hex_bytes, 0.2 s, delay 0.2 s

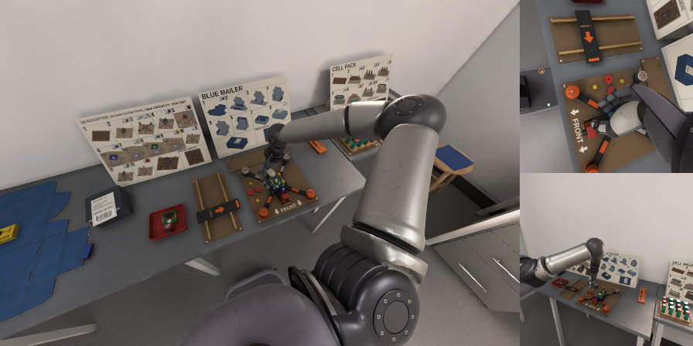R 46 549 328, 38 79 -49, -68 59 42, 25, tips 13 21 104, 20 58 106, 6 58 105, -8 34 55. Base. Head -22 55. Camera 664, 0 82 57, 100 0 0

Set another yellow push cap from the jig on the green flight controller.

7DA8C477B6DC724608B09800800800800800800800800800800800800800800800800800
